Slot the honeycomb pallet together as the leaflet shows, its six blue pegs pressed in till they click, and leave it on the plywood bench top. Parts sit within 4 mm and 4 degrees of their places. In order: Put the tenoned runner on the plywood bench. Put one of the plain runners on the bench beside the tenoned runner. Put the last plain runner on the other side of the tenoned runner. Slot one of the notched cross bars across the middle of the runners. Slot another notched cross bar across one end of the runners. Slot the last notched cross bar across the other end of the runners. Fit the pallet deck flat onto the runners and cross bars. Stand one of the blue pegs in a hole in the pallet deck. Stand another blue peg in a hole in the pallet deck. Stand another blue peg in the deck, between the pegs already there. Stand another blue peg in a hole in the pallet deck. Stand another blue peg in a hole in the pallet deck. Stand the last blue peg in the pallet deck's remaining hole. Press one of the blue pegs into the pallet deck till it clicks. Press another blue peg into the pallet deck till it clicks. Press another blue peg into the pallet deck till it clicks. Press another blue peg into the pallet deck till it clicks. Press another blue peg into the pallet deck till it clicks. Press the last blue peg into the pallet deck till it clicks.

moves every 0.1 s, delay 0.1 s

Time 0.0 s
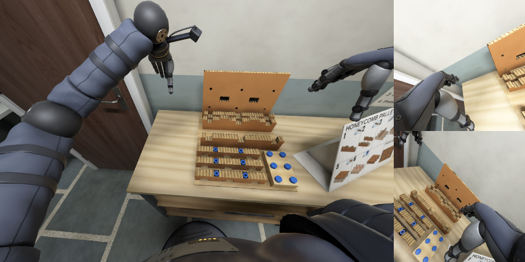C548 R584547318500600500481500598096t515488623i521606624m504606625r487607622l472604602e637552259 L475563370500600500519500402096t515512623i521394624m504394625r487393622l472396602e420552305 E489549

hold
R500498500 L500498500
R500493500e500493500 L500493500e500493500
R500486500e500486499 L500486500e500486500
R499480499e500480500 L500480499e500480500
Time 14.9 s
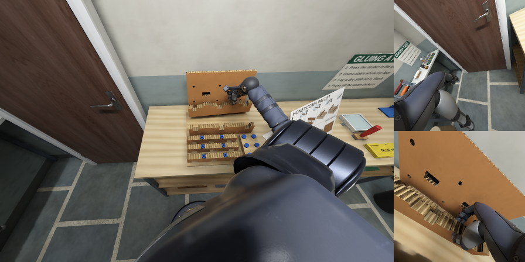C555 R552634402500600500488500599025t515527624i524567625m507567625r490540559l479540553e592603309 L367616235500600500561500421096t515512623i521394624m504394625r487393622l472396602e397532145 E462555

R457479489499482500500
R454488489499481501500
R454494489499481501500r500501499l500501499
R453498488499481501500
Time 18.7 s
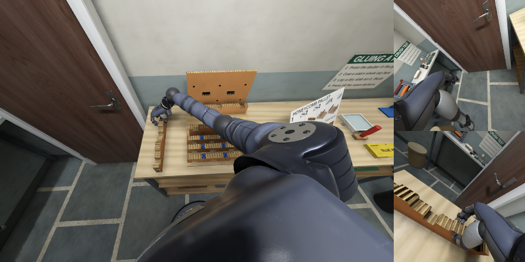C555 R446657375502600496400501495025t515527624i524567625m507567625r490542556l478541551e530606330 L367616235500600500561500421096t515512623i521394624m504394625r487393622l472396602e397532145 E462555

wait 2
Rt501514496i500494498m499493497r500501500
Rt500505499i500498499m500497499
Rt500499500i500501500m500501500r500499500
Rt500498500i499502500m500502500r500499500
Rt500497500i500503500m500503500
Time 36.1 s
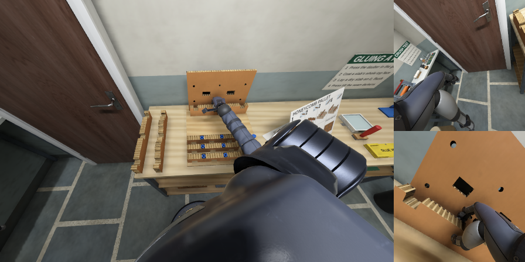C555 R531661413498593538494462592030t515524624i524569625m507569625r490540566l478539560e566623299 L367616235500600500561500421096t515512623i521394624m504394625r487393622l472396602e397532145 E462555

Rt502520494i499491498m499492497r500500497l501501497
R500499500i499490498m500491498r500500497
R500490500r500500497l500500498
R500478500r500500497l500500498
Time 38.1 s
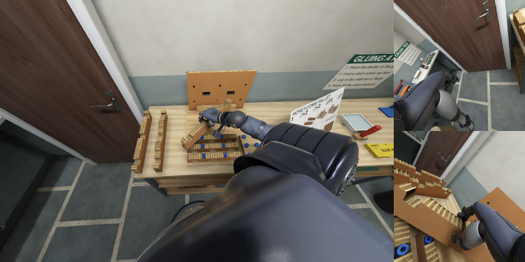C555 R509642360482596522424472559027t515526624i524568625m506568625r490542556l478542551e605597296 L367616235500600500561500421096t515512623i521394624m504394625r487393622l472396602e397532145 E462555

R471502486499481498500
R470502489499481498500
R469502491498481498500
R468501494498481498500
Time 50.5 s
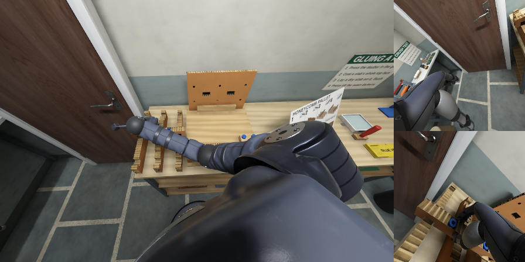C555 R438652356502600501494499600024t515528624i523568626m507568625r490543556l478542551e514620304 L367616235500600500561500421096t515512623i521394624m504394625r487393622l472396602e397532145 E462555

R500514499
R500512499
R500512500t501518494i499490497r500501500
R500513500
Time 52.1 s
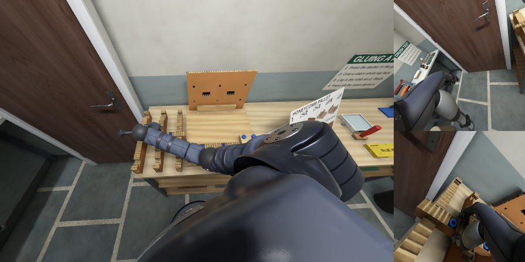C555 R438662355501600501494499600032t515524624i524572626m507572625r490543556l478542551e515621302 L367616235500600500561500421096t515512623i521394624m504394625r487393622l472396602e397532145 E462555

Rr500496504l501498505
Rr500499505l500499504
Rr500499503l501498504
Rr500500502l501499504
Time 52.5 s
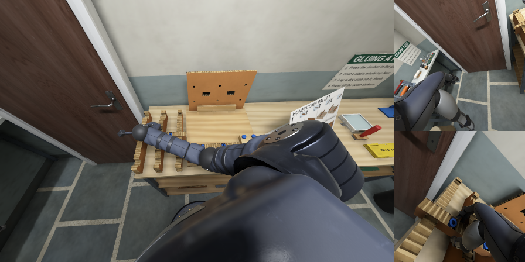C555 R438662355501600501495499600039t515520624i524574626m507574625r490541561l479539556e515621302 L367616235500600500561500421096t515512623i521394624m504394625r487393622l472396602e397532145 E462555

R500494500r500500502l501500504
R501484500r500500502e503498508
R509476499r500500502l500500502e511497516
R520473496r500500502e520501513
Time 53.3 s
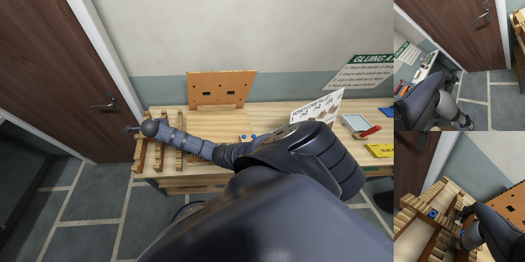C555 R456650352501600502494499600040t515520624i524574626m507574625r490541566l479539560e533624305 L367616235500600500561500421096t515512623i521394624m504394625r487393622l472396602e397532145 E462555

R550501491499500500500e545508485
R550502491e546505485
R550502490
R550502490
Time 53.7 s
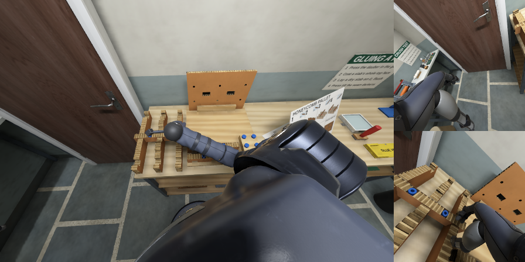C555 R482651347500600501494499600040t515520624i524574626m507574625r490541566l479539560e554626299 L367616235500600500561500421096t515512623i521394624m504394625r487393622l472396602e397532145 E462555

R550502490
R550502491
R548502491499500500500
R544502491e547480488
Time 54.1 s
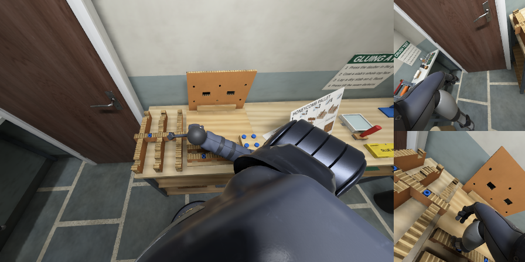C555 R501652343500600500494500600040t515520624i524574626m507574625r490541566l479539560e577621292 L367616235500600500561500421096t515512623i521394624m504394625r487393622l472396602e397532145 E462555

R537504493e540480490
R529506495e531483490
R519508496e520488491
R509508498
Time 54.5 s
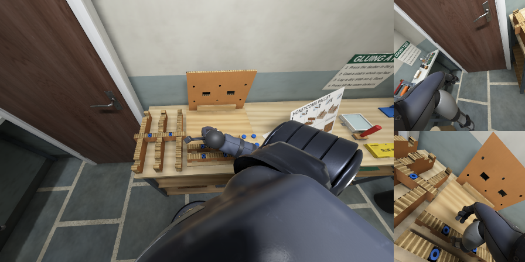C555 R514654340500600500494500600040t515520624i524574626m507574625r490541566l479539560e591614287 L367616235500600500561500421096t515512623i521394624m504394625r487393622l472396602e397532145 E462555

R503506500
R501503500
R500501500
hold
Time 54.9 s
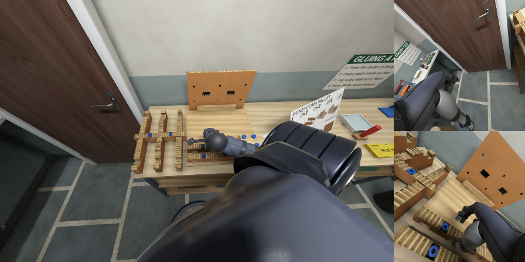C555 R515656340500600500494500600040t515520624i524574626m507574625r490541566l479539560e592613287 L367616235500600500561500421096t515512623i521394624m504394625r487393622l472396602e397532145 E462555

hold
R500508501
R500515501
R500517500
R500515500
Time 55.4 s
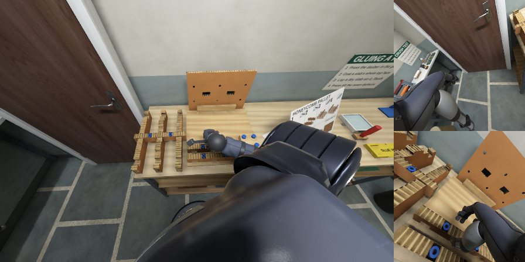C555 R515660340500600500494500600040t515520624i524574626m507574625r490541566l479539560e592614285 L367616235500600500561500421096t515512623i521394624m504394625r487393622l472396602e397532145 E462555

R500514500
R500513500
R500510500
R500507500
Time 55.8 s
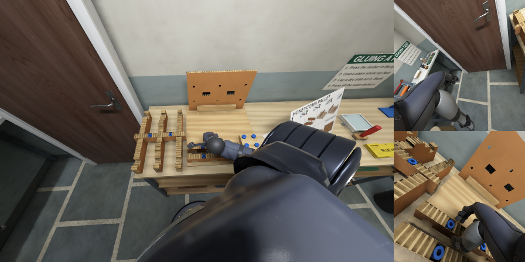C555 R515666340500600500494500600040t515520624i524574626m507574625r490541566l479539560e591615284 L367616235500600500561500421096t515512623i521394624m504394625r487393622l472396602e397532145 E462555

hold
hold
hold
Rt500508500i500494500m500492500
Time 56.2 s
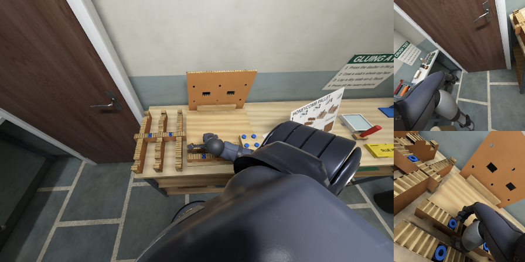C555 R515667340500600500494500600040t515520624i524574626m507574625r490541566l479539560e591615284 L367616235500600500561500421096t515512623i521394624m504394625r487393622l472396602e397532145 E462555

Rt500510500m500490500
Rt500504500i500494500m500495500
Rt500498500i500494500
Rt501506499i499497499m499496499l500500499
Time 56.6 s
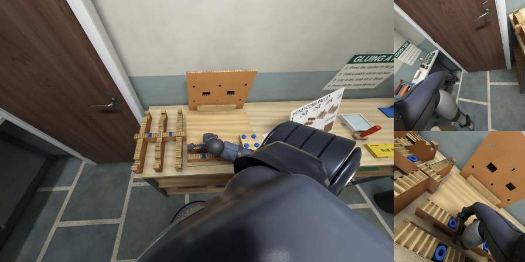C555 R515667340500600500494500600028t515524624i524568626m507568625r490541566l479539560e591615284 L367616235500600500561500421096t515512623i521394624m504394625r487393622l472396602e397532145 E462555

Rt501515496i499495498m499493497r500500497l501500497
Rt502522494i499493498m499491497
Rt502519494i499492498r500500497l501501497
R500494500t501519495i499491498m500490497r500500497l501500497
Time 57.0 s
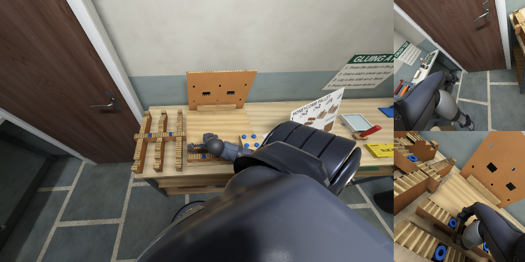C555 R515667340500600500494500600025t515527624i524567625m506567625r490541563l479539557e591615284 L367616235500600500561500421096t515512623i521394624m504394625r487393622l472396602e397532145 E462555

R500484500t501518495l500500498
R499472501r500500497l500500498e502496509
R497463502500501500500e500497514
R491458506r500501497l500501498
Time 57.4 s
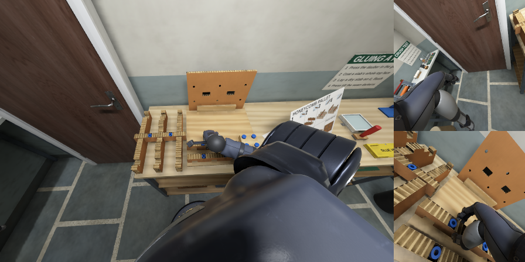C555 R514656341500600500495500600024t515527624i524567625m506567625r490540560l479539554e591614287 L367616235500600500561500421096t515512623i521394624m504394625r487393622l472396602e397532145 E462555

R482457512
R472463520
R463474526r499501498l500501499
R457486529
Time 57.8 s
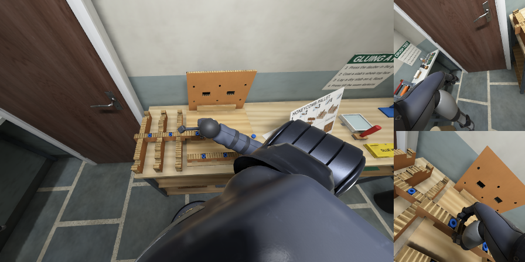C555 R502640349500600500495500600024t515527624i524567625m506567625r490542557l479540552e576619300 L367616235500600500561500421096t515512623i521394624m504394625r487393622l472396602e397532145 E462555

R455494531500500499500e449506531
R455498531e452501529
R455499531r500501499l500501499
R455500531500499500500
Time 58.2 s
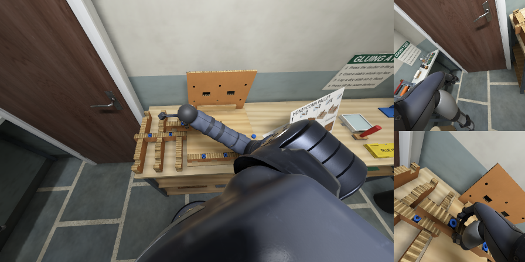C555 R483639363502600500495501600024t515527624i524567625m506567625r490542556l478541551e554620312 L367616235500600500561500421096t515512623i521394624m504394625r487393622l472396602e397532145 E462555

R455501531
R455501531501500500500
R455500531
R455500531501500500500
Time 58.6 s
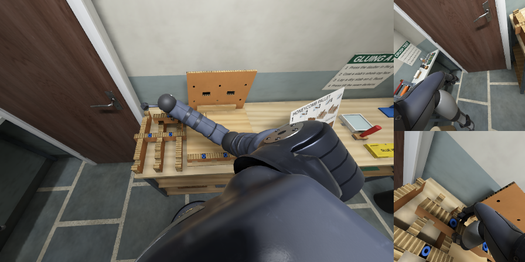C555 R463639376503600499495501600024t515527624i524567625m506567625r490543556l478542551e533616320 L367616235500600500561500421096t515512623i521394624m504394625r487393622l472396602e397532145 E462555

R455501531
R456503530
R459506529501500500500
R465510524
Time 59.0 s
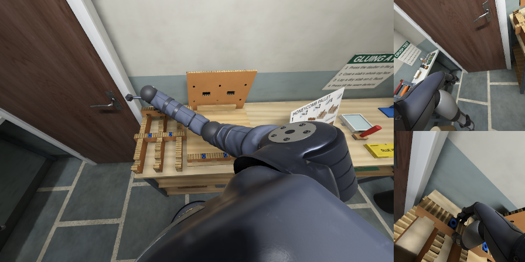C555 R443640390504600500495501600024t515527624i524567625m506567625r490543556l478542551e512605325 L367616235500600500561500421096t515512623i521394624m504394625r487393622l472396602e397532145 E462555

R474514518
R485515511
R495513505
R500509501
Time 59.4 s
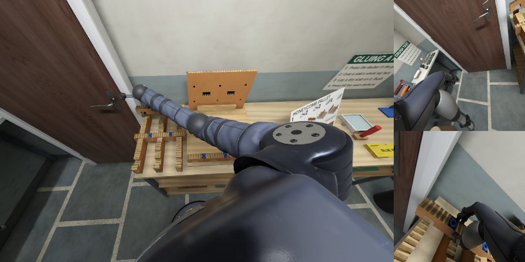C555 R435645395504600500494500600024t515527624i524567625m506567625r490543556l478542551e503598326 L367616235500600500561500421096t515512623i521394624m504394625r487393622l472396602e397532145 E462555

R501505500t500518495m499490496
hold
hold
R500501500
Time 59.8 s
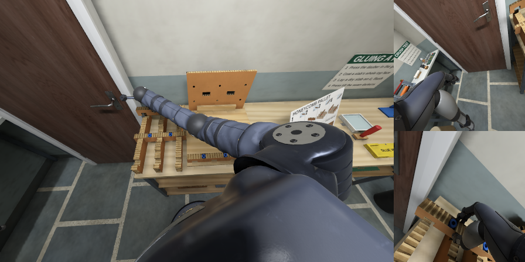C555 R435646395503600500494500600024t514527624i523567625m506567625r490543556l478542551e503598325 L367616235500600500561500421096t515512623i521394624m504394625r487393622l472396602e397532145 E462555

hold
hold
R501508500
R500517500501499500500
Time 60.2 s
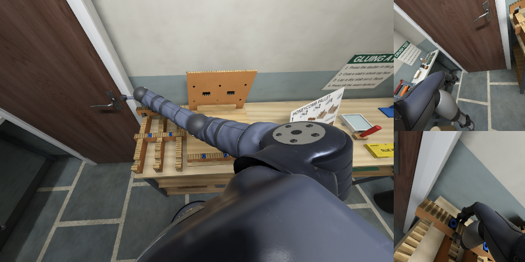C555 R435648395503600500495500600024t514527624i523567625m506567625r490543556l478542551e503598325 L367616235500600500561500421096t515512623i521394624m504394625r487393622l472396602e397532145 E462555

R500520500
R500517500
R500514500
R500511500
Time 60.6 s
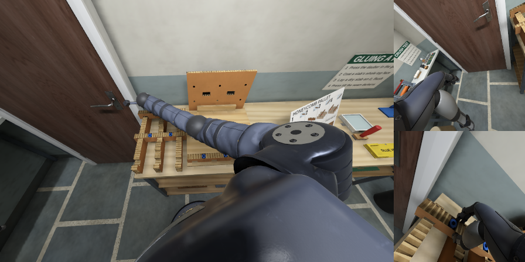C555 R435656395503600501494499600024t514527624i523567625m506567625r490543556l478542551e502599324 L367616235500600500561500421096t515512623i521394624m504394625r487393622l472396602e397532145 E462555

R500511500
R500513500
R500511500
R500508500
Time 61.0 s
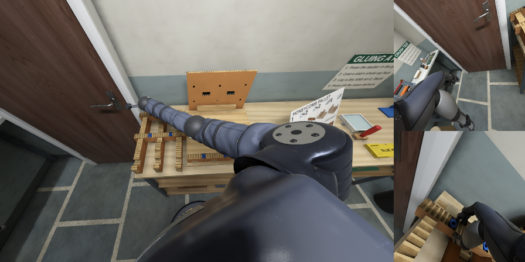C555 R435661395503600501494499600024t514527624i523567625m506567625r490543556l478542551e500598323 L367616235500600500561500421096t515512623i521394624m504394625r487393622l472396602e397532145 E462555

R500505500
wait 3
Rt501514496i499494498m500492497
Rt500505499i500498499m500497499
Rt500499500i500501500m500501500
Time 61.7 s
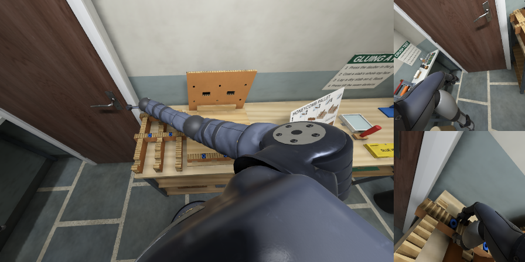C555 R435662396503600501494499600026t514526624i523567625m506567625r490543556l478542551e500598323 L367616235500600500561500421096t515512623i521394624m504394625r487393622l472396602e397532145 E462555

Rt500498500i500502500m500502500
Rt500497500i500503500m500503500
Rt500496500i500504500m500504500
Rt500495500i500505500m500505500r500498504l500498503
Rt501496500r500499504l500499503
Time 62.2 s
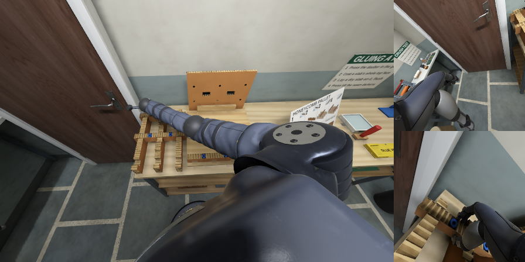C555 R435662395503600501494499600034t514522624i523571625m506571625r490543556l478542551e500598323 L367616235500600500561500421096t515512623i521394624m504394625r487393622l472396602e397532145 E462555

Rr500498507l501498506
Rl501500504
R500498500r500500504l500500503
R501488499500499501500r500500502l500500502
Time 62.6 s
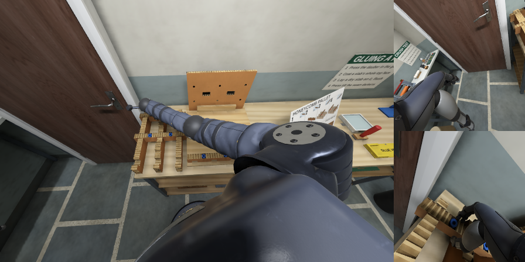C555 R435662395503600501494499600039t515519624i523574625m506574625r490540563l478540557e500598323 L367616235500600500561500421096t515512623i521394624m504394625r487393622l472396602e397532145 E462555

R503477498500497501500r500500502e518509505
R509471494500492500500r500500502
R513470490500486499500l501499501
R517477487499483499500r500500501
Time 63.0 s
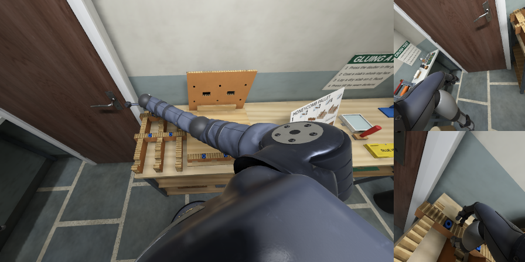C555 R438652393503600502485498599040t515519624i523574625m506574625r490540566l478540558e511604325 L367616235500600500561500421096t515512623i521394624m504394625r487393622l472396602e397532145 E462555

R517485486499481500500
R517493485499481500500
R517497485499481500500
R517499486499481500500
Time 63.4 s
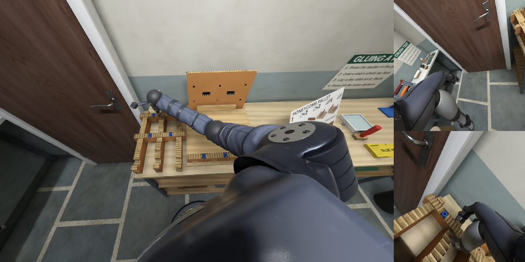C555 R445646387503600502458499591040t515519624i523574625m506574625r490540566l479539559e526610325 L367616235500600500561500421096t515512623i521394624m504394625r487393622l472396602e397532145 E462555

R517500486500481500500
R517501486500481500500
R517502485499481500500
R517501485499482500500
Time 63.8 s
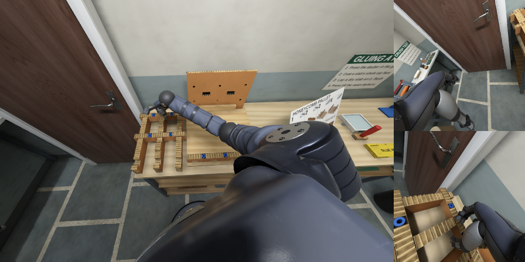C555 R452646381502600503433499574040t515519624i523574625m506574625r490540566l479539559e540612326 L367616235500600500561500421096t515512623i521394624m504394625r487393622l472396602e397532145 E462555

R517502486499482500500
R517502486499481500500
R517501486499481500500
R517501485499481500500
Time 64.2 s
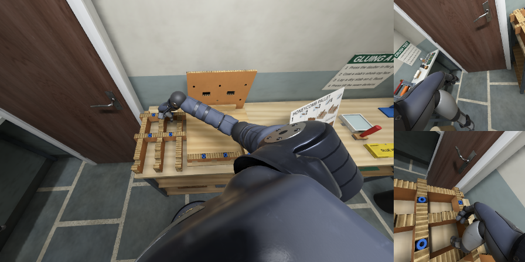C555 R460647374502600503415500552040t515519624i523574625m506574625r490540566l479539559e552610327 L367616235500600500561500421096t515512623i521394624m504394625r487393622l472396602e397532145 E462555

R517502485499481500500
R517502486499482500500
R516502486500482500500
R517502486500481500500
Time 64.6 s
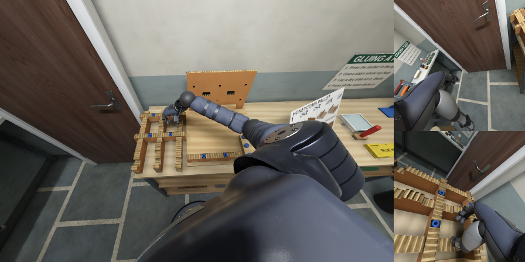C555 R467648368501600503403500526040t515519624i523574625m506574625r490540566l479539559e562607327 L367616235500600500561500421096t515512623i521394624m504394625r487393622l472396602e397532145 E462555

R517502485499481499500
R517501485499481499500
R517502485499481500500
R517502486499481500500
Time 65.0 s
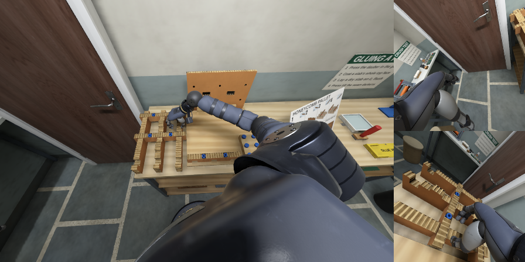C555 R475648361501600503400501497040t515519624i523574625m506574625r490540566l479539559e569603328 L367616235500600500561500421096t515512623i521394624m504394625r487393622l472396602e397532145 E462555

R517502486500481500500
R517501486500481500500
R517501485499481499500
R516502485499482499500
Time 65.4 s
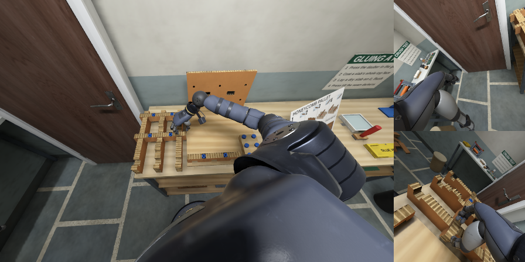C555 R482649354500600502405501468040t515519624i523574625m506574625r490540566l479539559e574600328 L367616235500600500561500421096t515512623i521394624m504394625r487393622l472396602e397532145 E462555

R516502486499482500500
R517502486499481500500
R518502486500481500500
R517501485500481500500
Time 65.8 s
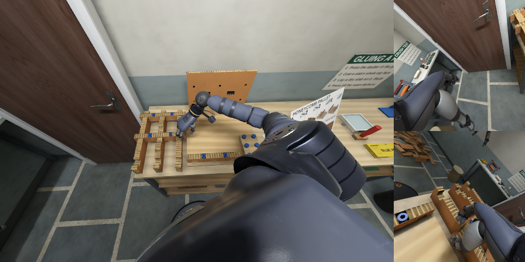C555 R490650348500600502418501442040t515519624i523574625m506574625r490540566l479539559e578598328 L367616235500600500561500421096t515512623i521394624m504394625r487393622l472396602e397532145 E462555

R516501485499481499500
R517502486499481499500
R517502486500482500500
R516502485500482500500
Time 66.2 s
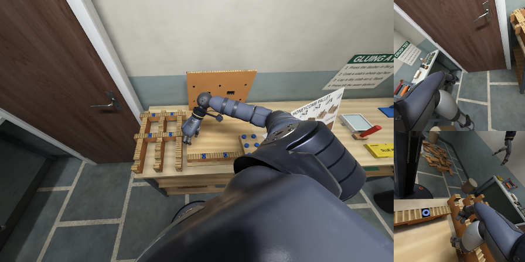C555 R497651341499600501439501421040t515519624i523574625m506574625r490540566l479539559e580596328 L367616235500600500561500421096t515512623i521394624m504394625r487393622l472396602e397532145 E462555

R517501485499481499500
R517501485499481499500
R516502486500481499500
R517503485500481500500
